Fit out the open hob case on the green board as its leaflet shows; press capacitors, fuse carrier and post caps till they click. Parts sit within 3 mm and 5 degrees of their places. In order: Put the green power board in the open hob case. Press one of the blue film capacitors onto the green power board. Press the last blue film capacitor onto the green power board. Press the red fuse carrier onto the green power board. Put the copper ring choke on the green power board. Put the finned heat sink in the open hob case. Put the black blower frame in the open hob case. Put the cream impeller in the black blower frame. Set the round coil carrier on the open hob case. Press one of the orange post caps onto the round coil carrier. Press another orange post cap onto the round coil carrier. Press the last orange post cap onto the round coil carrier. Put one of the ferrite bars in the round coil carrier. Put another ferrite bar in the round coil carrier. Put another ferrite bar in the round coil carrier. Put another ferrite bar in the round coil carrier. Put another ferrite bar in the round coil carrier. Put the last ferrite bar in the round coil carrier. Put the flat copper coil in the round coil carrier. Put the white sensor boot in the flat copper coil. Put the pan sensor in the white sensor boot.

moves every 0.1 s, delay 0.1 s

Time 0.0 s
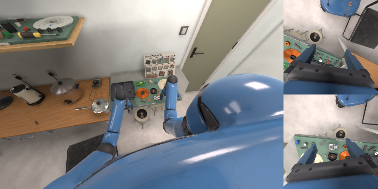C555 R558685372500600500411500455094e548650296 L470686336500600500411500455094e456645260

hold
B501499500
B505498500
B511495500
B516493500
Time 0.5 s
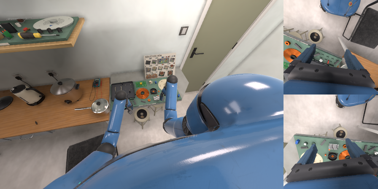C555 R558685372500600500411500455094e548650296 L469685337500600500411500455094e456645260

B521491500
B525489500
B529487500
B531486500
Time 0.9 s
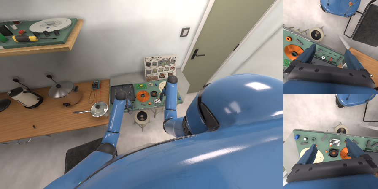C555 R558685372500600500411500455094e549650294 L470686336500600500411500455094e456645258

B533485500
B534485500
R500500500 B535484500
B535484500
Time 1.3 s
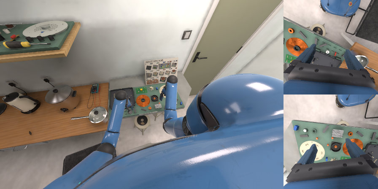C555 R558685372500600500411500455094e548650296 L470686336500600500411500455094e456645260

B535485500
B533486500
B529487500
B526488500
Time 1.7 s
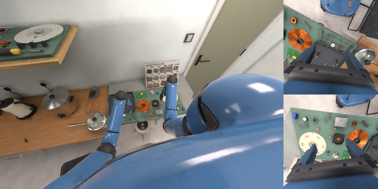C555 R558686371500600500411500455094e548650293 L470686336500600500411500455094e456645257

B522490500
B518492500
B512495500
B507497500
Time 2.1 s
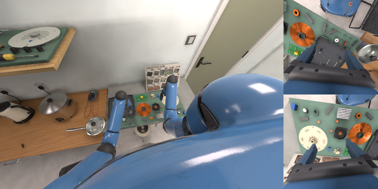C555 R558686371500600500411500455094e548650294 L470686336500600500411500455094e456645258

hold
hold
hold
hold
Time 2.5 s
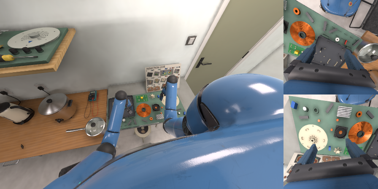C555 R558685372500600500411500455094e548650296 L470686336500600500411500455094e456645260

hold
hold
R500501501 L500501501
R500504499e500505500 L500504499e500505500
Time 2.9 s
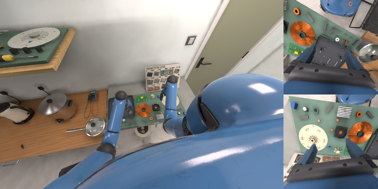C555 R558686372500600500411500455094e548650295 L470686336500600500411500455094e456645259

R500511499e500512500 L500511499e500512500
R500518499e500518500 L500518499e500518500
R500523500e500520499 L500523500e500520499
R500525500e500521499 L500525500e500521499
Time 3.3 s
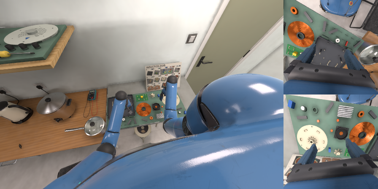C555 R558686372500600500411500455094e548649296 L470686337500600500411500455094e456644260

R500523500e500521499 L500522500e500521500
R500521500e500521500 L500521500e500521500
R500520500e500521500 L500520500e500521500
R500520499e500521500 L500521499e500521500
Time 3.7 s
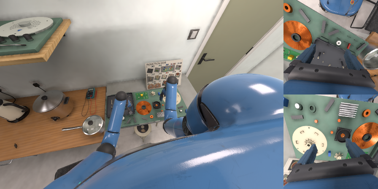C555 R558687372500600500411500455094e548649295 L470688336500600500411500455094e456644259

R500519499e500521500 L500519500e500520500
R500520500e500520500 L500520500e500520500
R500519500e500520500 L500519500e500520500
R500518500e500520500 L500518500e500520500
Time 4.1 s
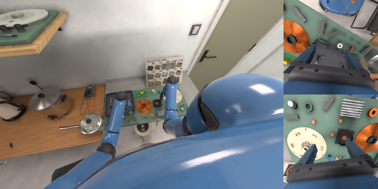C555 R558687372500600500411500455094e548649295 L470688336500600500411500455094e456644259

R500516500e500520501 L500515500e500520501
R500510500e500516502 L500510500e500516501
hold
hold
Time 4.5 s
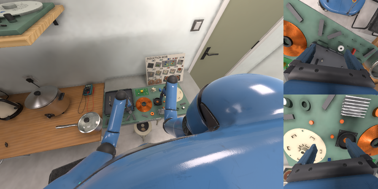C555 R558685372500600500411500455094e548650296 L470685336500600500411500455094e456645260

hold
hold
R494501502500501500460 L497501494
R487501506500502500460 L493501486500499500500
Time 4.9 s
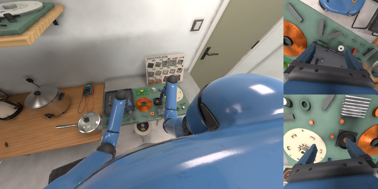C555 R557685372500600500411500455094e548650296 L469686336500600500411500455094e456645260

R476501512500504500460 L488502475500498500500
R466501517500505500500 L483503466500498500500
R458502521500507500460 L478504458500497500500
R453502523500508500464 L476504452500497500500
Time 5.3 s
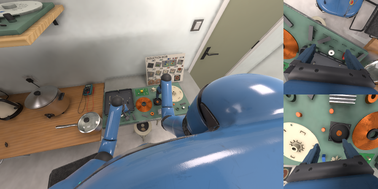C555 R545686378500600500408500461067e546649300 L463687324500600500412500452094e453649250

R451502524500508500500 L475505450499497500500
R451502524500508501500 L475505450499497500500
R451503525501508501500 L476505451500497500500
R452503525501508500500 L476505450500497501500
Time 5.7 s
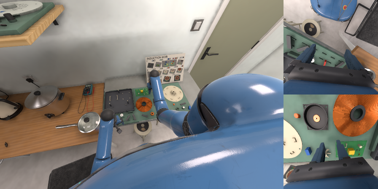C555 R524687389500600499404500473038e539644310 L453688302501600500414501448094e450654229

R456502522500507500500 L475504450499496501500
R462501519500506501500 L475504451499496500500
R473501514501504501500 L475505451500497500500
R484500508501503501500 L476505450500497501500
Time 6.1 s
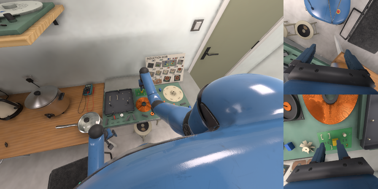C555 R506688398500600499402500482038e530637321 L442690281501600500417501444094e451653207

R493500503 L476504450499497501500
L476504451499497501500
R501500500 L478504455500497501500
L480504462500497501500
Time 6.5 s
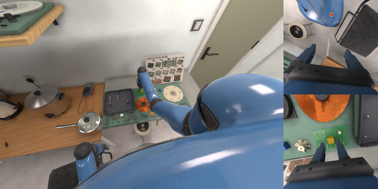C555 R503689399500600500401500484038e528635323 L431692259500600500420501440094e462648189

L485503473
L491502484499499500500
L495501492
L498501497
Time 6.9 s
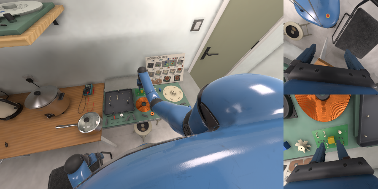C555 R503689399500600500401500484038e528635323 L426693249501600500422501438094e476644187

hold
hold
R499504499
R499510499
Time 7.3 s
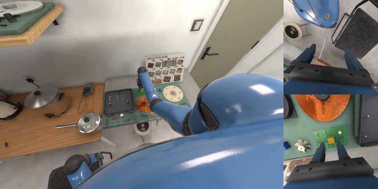C555 R503689399500600500401500484038e528635323 L426693248500600500422500438094e477643188

R499517499
R499520499
R499517499
R500511500
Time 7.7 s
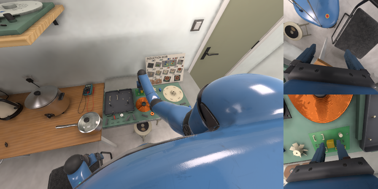C555 R502696399500600500401500484038e528635323 L426693248500600500422500438094e477643187

R500505500
hold
hold
R500500500500500500462
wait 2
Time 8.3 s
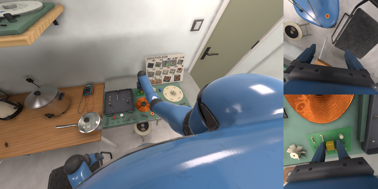C555 R502698399500600500401500484038e528635323 L426693248500600500422500438094e477643188

hold
hold
hold
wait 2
R500494500
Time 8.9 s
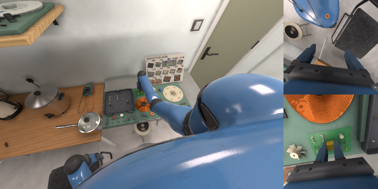C555 R502698399500600500401500484023e528635323 L426693248500600500422500438094e477643187

R500486499500499500500
R497475497500494500500
R493468493500487500500
R487469489500477500500
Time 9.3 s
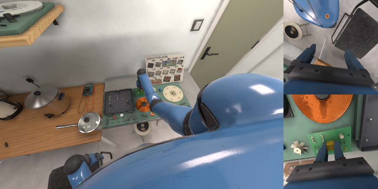C555 R501691398499600500403500478023e527635322 L426693248500600500422500438094e477643187

R482476485500469500500
R480484483500466500500
R480490482500466500500
R480494482500465500500
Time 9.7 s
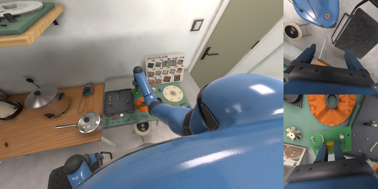C555 R494681391500600500423500436023e525637319 L426693248500600500422500438094e477643188

R480495483501465500500
R480496483501465500500
R480496482500465500500
R480496482500465500500
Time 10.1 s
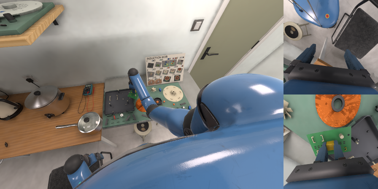C555 R485679383499600501466501406023e522639314 L426693248500600500422500438094e477643187

R481496483501466500500
R481496483501466500500
R480496482500465500500
R480496482500465500500
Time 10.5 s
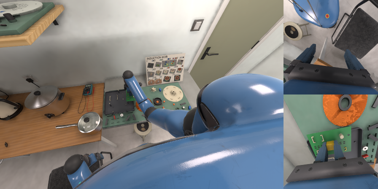C555 R476678376499600502519502402023e519640310 L426693248500600500422500438094e477643187

R480496483501465500500
R480495483501465500500
R480496482501465500500
R480496482501465500500
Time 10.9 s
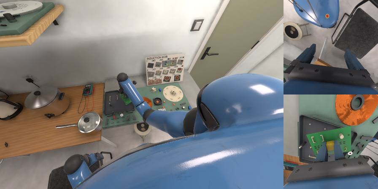C555 R467676368498600502566503425023e516641307 L426693248500600500422500438094e477643187

R481496483501466500500
R481498483500466500500
R480501482500465499500
R480507482501465499500
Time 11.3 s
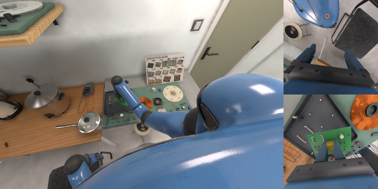C555 R459675360497600502595503469023e513641304 L426693248500600500422500438094e477643188

R482514483500467499500
R486524487499474498500
R491531491499483498500
R496526495499492499500
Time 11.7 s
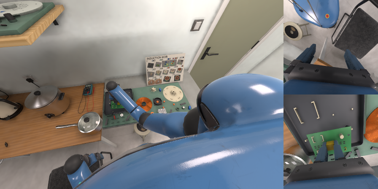C555 R451683354500600501599500513023e510641301 L426693248500600500422500438094e477643188

R500517498
R501507500
hold
R500499500500500500500
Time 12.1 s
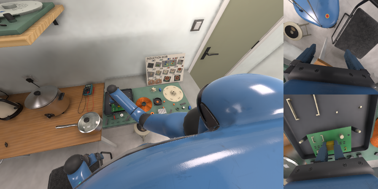C555 R451690353500600500598500517023e510642300 L426693248500600500422500438094e477643187

hold
R500500500
R500504499
R500508499
R500508499
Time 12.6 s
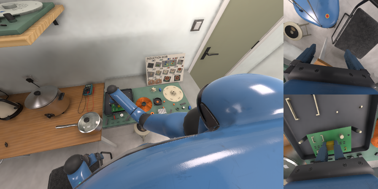C555 R451691353500600500598500518023e510642300 L426693248500600500422500438094e477643187

R500507499
R500506499
R500504500
R500502500
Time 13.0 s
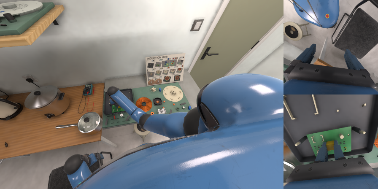C555 R451694352500600500598500518023e511642300 L426693248500600500422500438094e477643188

hold
hold
hold
R500501500
R500503500500500500515
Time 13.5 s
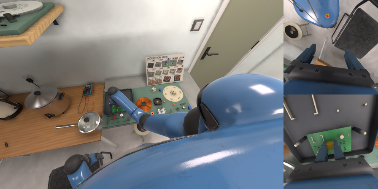C555 R451695352500600500598500517023e511642300 L426693248500600500422500438094e477643188

R500503500
hold
hold
hold
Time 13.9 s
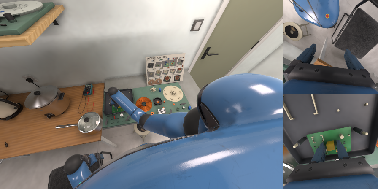C555 R451696352500600500598500517038e511642300 L426693248500600500422500438094e477643188

hold
R500494500
R501487500
R503477500500502500500
R508470500500505500492
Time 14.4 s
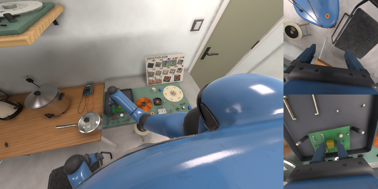C555 R451692352500600500599500517038e511642300 L426693248500600500422500438094e477643187

R523472500500515500500
R539479499500525500500
R549490499500531500500
R553499500501533501500
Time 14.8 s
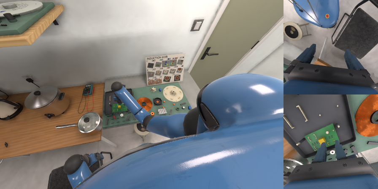C555 R463681352499600501599501490030e516645298 L426693248500600500422500438094e477643188

R554503500501534501500
R553503500501534502500
R552503500501534502500
R553503500501534501500
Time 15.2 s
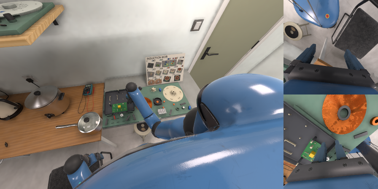C555 R486682353497600503582505442030e530651290 L426693248500600500422500438094e477643188

R553503500501534500500
R553504500500534500500
R553504500499534500500
R553503500499534500500
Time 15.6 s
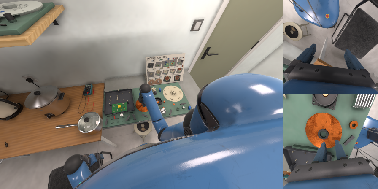C555 R512683353498600505536506407030e541654280 L426693248500600500422500438094e477643188

R553503500499534500500
R553503500500534500500
R554503499499534500500
R554503499499534500500
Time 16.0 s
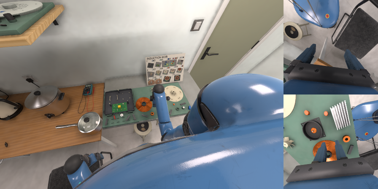C555 R533684353499600505492505400030e544654276 L426693248500600500422500438094e477643188

R553503499499534500500
R553503500499534500500
R553503500498534500500
R554503500498534500500
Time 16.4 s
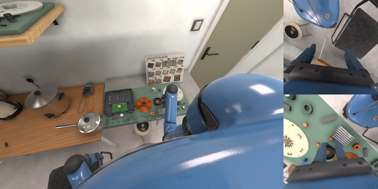C555 R559686352500600503438502421030e546654276 L426693248500600500422500438094e477643188

R553503500498534499500
R553503500498534499500
R553503500498534500500
R554503500499534500500
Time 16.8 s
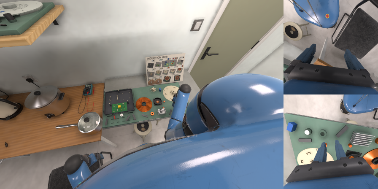C555 R579687352500600501410500456030e549654281 L426693248500600500422500438094e477643188

R554503500499534500500
R552503500500533499500
R546502500500529499500
R539501500500524499500
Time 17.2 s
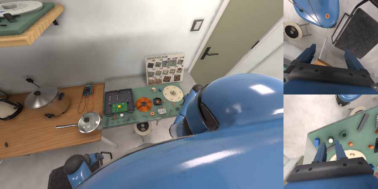C555 R602688352500600500400500505030e557652288 L426693248500600500422500438094e477643188

R529501500500518499500
R518501500500512499500
R508500501500506500500
R502500500
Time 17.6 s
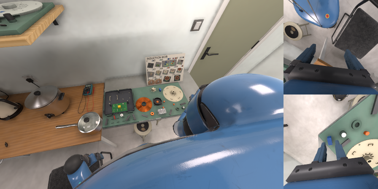C555 R613689352500600500404500529030e563650292 L426693248500600500422500438094e477643188

hold
hold
R501504500
R501510500
R500517500
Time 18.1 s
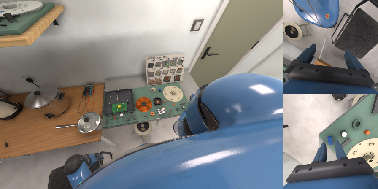C555 R613689352500600500404500529030e564649292 L426693248500600500422500438094e477643188

R500520500500499500500
R500517500
R500511500
R500505499
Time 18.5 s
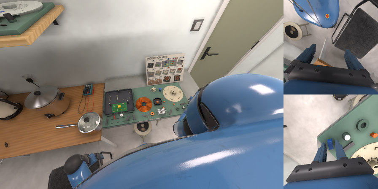C555 R613697352500600500404500529030e563650291 L426693248500600500422500438094e477643187

hold
hold
R500500500500500499470
hold
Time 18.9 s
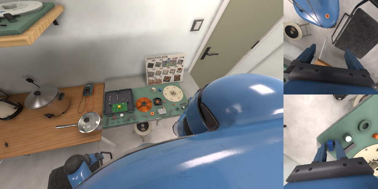C555 R613698352500600500404500529030e563650291 L426693248500600500422500438094e477643188

R500499501500500500500
R500499500
hold
R500500500
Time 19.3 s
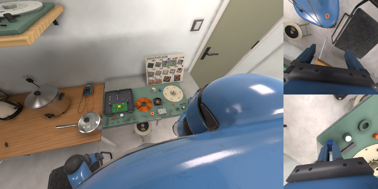C555 R613698352500600500404500529015e563650291 L426693248500600500422500438094e477643188

hold
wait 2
R500494500
R498487500
R489479499500502500500
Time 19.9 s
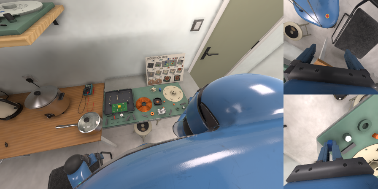C555 R613697352500600500404500529015e563650291 L426693248500600500422500438094e477643187

R477474499500505500500
R462480498500507500500
R451489498500509501500
R446496498500510501500
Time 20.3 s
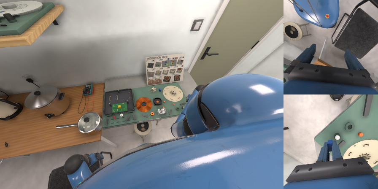C555 R600688352501600500407501536015e556652287 L426693248500600500422500438094e477643187

R445498498500510500500
R445499497501510500500
R445500497502510501500
R445500498502510501500
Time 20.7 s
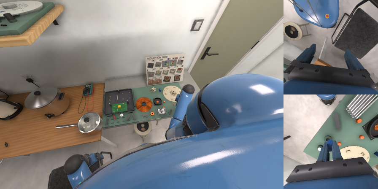C555 R580687351502600501413501549015e550654280 L426693248500600500422500438094e477643187

R445499498501510501500
R445499498501510501500
R445499498501510502500
R445499498500510502500
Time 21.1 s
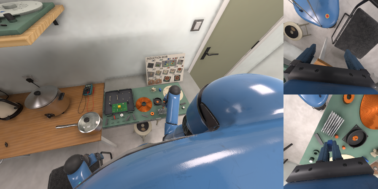C555 R556686350502600503421499561015e546654273 L426693248500600500422500438094e477643188

R445500497500510502500
R445499498500510502500
R445499498500510502500
R445499498500510502500
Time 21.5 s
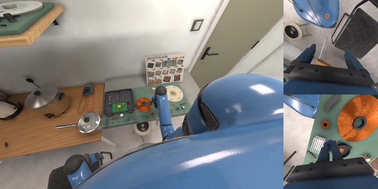C555 R532686349500600504431498572015e545654273 L426693248500600500422500438094e477643188

R444499498500510502500
R444499498500510502500
R445500498499510502500
R445499498498510501500
